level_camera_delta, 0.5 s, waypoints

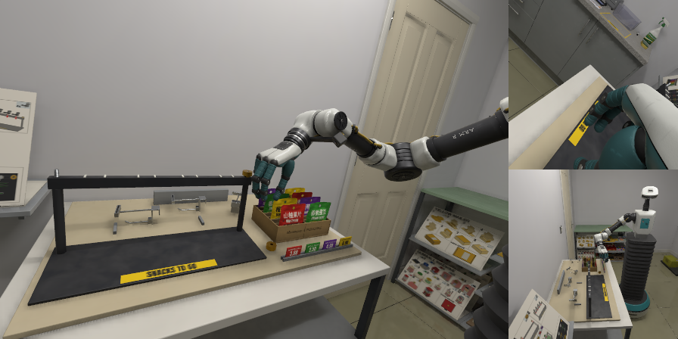R 64 184 525, -13 98 -14, -73 -19 -66, 38, tips 15 20 125, 24 73 125, 6 73 126, -10 40 66, -21 39 60. Base. Camera 1230, 3 24 97, 99 -14 0

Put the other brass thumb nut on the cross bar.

R528594536521433500499t500500500r500500500l500500500 B500500500
